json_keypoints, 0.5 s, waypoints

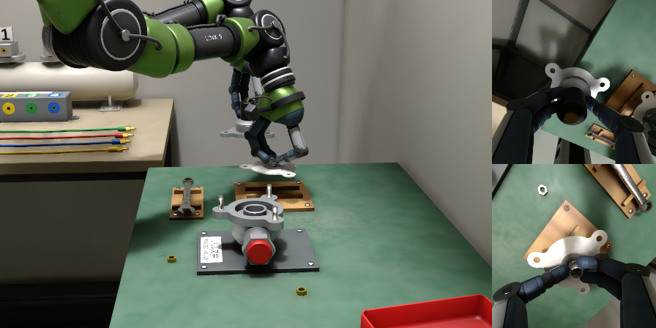R 490 132 70, -10 10 -99, -70 70 14, 10, tips 0 -14 129, 12 12 130, -12 14 131. L 458 324 121, 0 1 -100, 42 -91 0, 26, tips 0 22 145, 12 -21 146, -12 -21 146. Base. Camera 366 -1021 457, 6 95 -32, 100 -6 0
{"right": {"points": [501.8, 119.8, 188.9, 500.2, 121.4, 68.1, 479.4, 142.2, 72.3], "thumb": [0.0, -13.7, 128.6], "index": [11.5, 12.2, 129.8], "middle": [-11.5, 13.8, 130.7]}, "left": {"points": [457.7, 323.4, 241.1, 467.4, 303.1, 121.0, 448.1, 345.0, 121.2], "thumb": [0.0, 21.9, 144.5], "index": [11.5, -21.4, 146.0], "middle": [-11.5, -21.4, 146.4]}, "base": [0.0, 0.0, 0.000]}

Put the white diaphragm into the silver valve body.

{"right": {"points": [480.0, 32.1, 240.2, 475.2, 37.1, 120.0, 460.9, 50.8, 122.8], "thumb": [0.0, -10.3, 126.8], "index": [11.5, 11.1, 129.0], "middle": [-11.5, 10.7, 129.6]}, "left": {"points": [457.4, 323.2, 242.2, 464.1, 309.6, 122.1, 450.9, 338.2, 122.3], "thumb": [0.0, -1.7, 135.2], "index": [11.5, 3.0, 135.3], "middle": [-11.5, 1.8, 137.4]}, "base": [0.1, 0.0, 0.000]}
